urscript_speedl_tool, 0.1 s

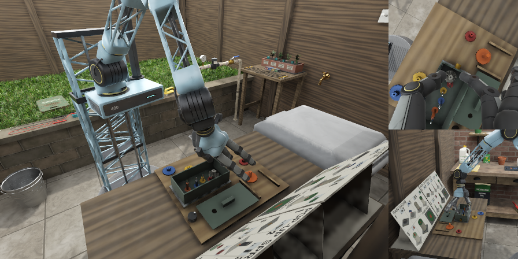R 67 475 557, 24 93 29, 84 -4 -55, 30, tips 0 -28 177, 30 125 157, 0 25 178, -30 125 157. Camera 1434, -1 52 85, 100 3 0

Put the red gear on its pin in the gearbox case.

speedl(in_tool([0.058, 0.016, -0.009, -0.44, 0.00, 1.13]), a=5)
rq_move(213)
set_thumb([0.000, 0.003, -0.009])
set_index([0.000, 0.000, 0.000])
set_middle([0.000, 0.000, 0.000])
set_ring([0.000, 0.000, 0.000])
